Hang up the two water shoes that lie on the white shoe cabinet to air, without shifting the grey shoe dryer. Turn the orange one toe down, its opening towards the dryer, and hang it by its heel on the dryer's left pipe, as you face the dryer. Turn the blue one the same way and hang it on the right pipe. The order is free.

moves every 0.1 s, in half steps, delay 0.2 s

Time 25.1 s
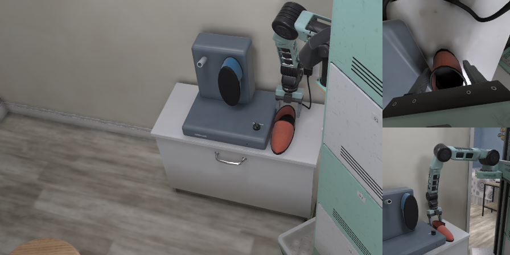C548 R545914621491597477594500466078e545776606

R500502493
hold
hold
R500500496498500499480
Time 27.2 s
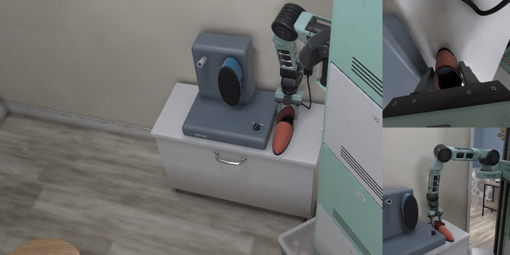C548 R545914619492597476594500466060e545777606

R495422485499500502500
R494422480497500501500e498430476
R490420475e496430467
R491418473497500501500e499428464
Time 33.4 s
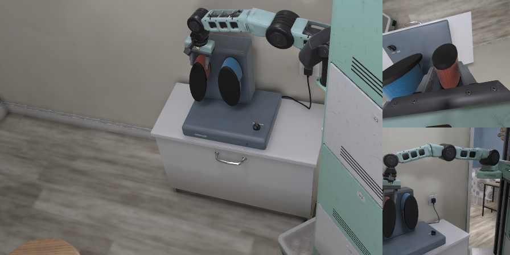C548 R457845639488599504407487534068e538775595

hold
R500492496
R498472487
R496446476
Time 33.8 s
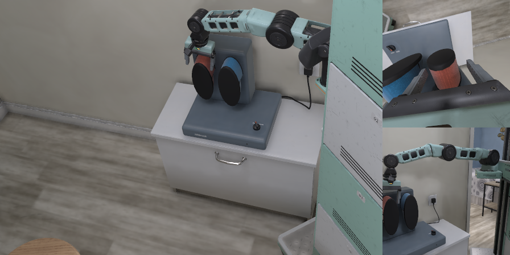C548 R457845639487599505407486534095e538775595

R493430465501500503500
R492430455501500505500
R493442446504500512500
R499454441506500518500
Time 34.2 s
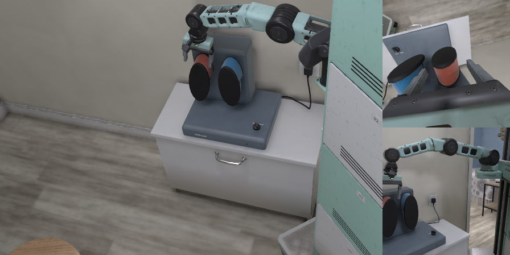C548 R456836635486599505407485534095e538767592

R504462437507500523500
R508464425510500530500e538378434
R513468414513500536500
R517474422513500532500
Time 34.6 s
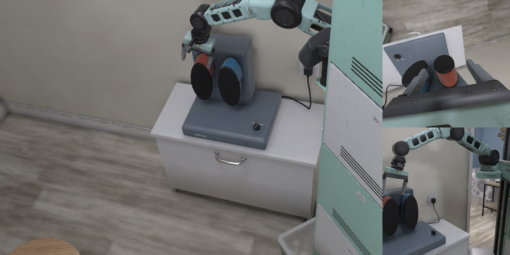C548 R456829626477597508409475533095e542745584

R518480440510500525500
R510488464505500515500
hold
hold
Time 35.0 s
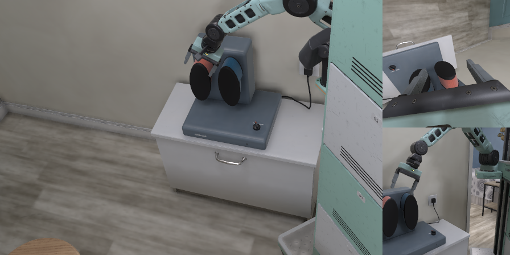C548 R458823611456588516417453530095e550727573

hold
hold
hold
hold
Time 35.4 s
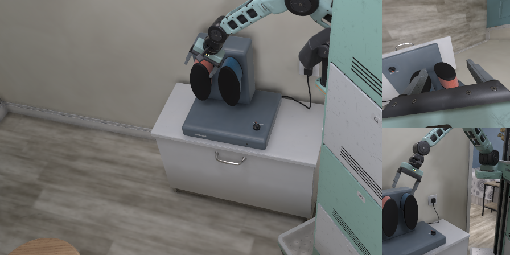C548 R459823610455588516418452530095e551725572

hold
hold
hold
hold
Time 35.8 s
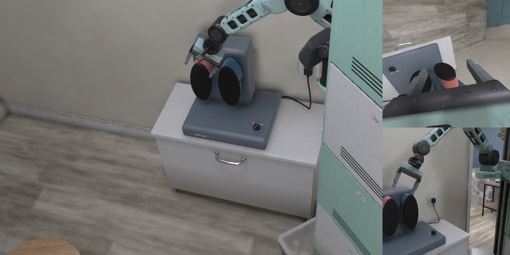C548 R458823610455588516418452530095e551725572

hold
hold
hold
hold
